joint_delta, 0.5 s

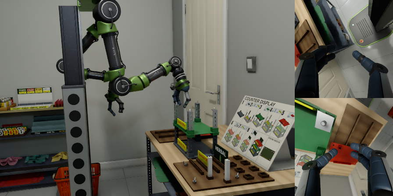R joints -12 2 111 -28 -98 -112, 485 -158 224, 1 19 -98, -48 86 17, 30, tips 0 -24 145, 12 23 146, -12 23 147. L joints -2 -52 132 0 -98 -40, 132 160 143, 21 -43 -88, -74 52 -43, 40, tips 0 29 146, 12 -28 146, -12 -28 147. Torso joints 786. Base. Camera 17 -1551 474, 19 97 -14, 98 -19 -3

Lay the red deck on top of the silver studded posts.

R442686052449525861501t500500500i500500500m500500500 L499500500500500501500t500501500i500500500m500500500 B500500500
